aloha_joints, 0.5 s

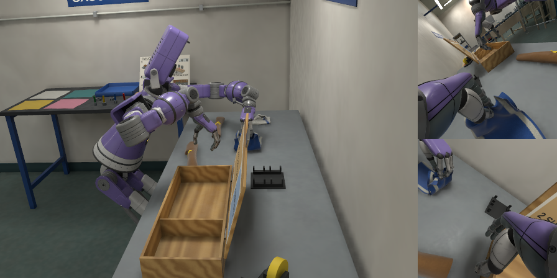R joints 150 77 -96 138 -89 89 -119, 372 -240 1013, -26 1 -97, 97 -1 -26, 60, tips 15 9 124, 21 84 125, 4 84 125, -12 85 122. L joints 112 38 -76 90 116 -63 -48, 523 22 950, 0 -18 -98, 5 98 -18, 0, tips 14 -38 124, 21 -52 126, 4 -51 125, -13 -47 122. Torso joints 361. Base. Camera 671 -1718 1628, -17 91 -37, 99 16 -6
[1.953, 0.661, -1.332, 1.567, 2.026, -1.099, -0.845, 0.00, 0.014, -0.038, 0.124, 0.021, -0.052, 0.126, 0.004, -0.051, 0.125, -0.013, -0.047, 0.122, 2.610, 1.351, -1.667, 2.401, -1.547, 1.560, -2.085, 0.62, 0.015, 0.009, 0.124, 0.021, 0.084, 0.125, 0.004, 0.084, 0.125, -0.012, 0.085, 0.122, 0.361, 0.000, 0.000, 0.000]

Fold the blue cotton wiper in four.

[1.815, 0.814, -1.204, 1.536, 2.228, -1.123, -1.088, 0.00, 0.019, -0.070, 0.109, 0.019, -0.031, 0.117, 0.005, -0.043, 0.121, -0.013, -0.048, 0.122, 2.612, 1.351, -1.666, 2.401, -1.546, 1.561, -2.085, 0.62, 0.015, 0.010, 0.124, 0.021, 0.084, 0.125, 0.004, 0.084, 0.125, -0.012, 0.085, 0.122, 0.360, 0.000, 0.000, 0.000]
